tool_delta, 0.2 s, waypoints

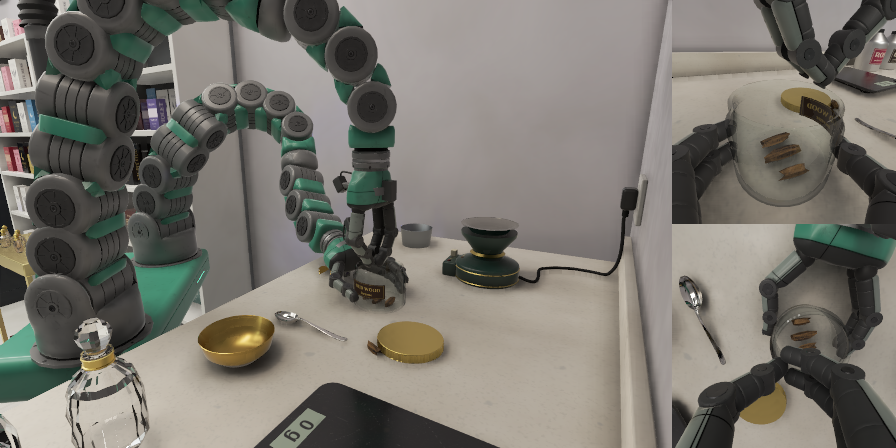R 52 223 630, -1 100 0, 70 1 71, 0, tips 0 -5 144, 12 5 146, -12 7 145. L 65 292 661, 46 25 -85, -88 0 -47, 85, tips 0 51 146, 12 -51 147, -12 -50 147. Camera 317, -1 25 97, 100 3 0

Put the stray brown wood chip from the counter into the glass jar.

R501501508499500500500t500504499i500497499m500498500 L500500500500500500485t500467495i500526498m500526498
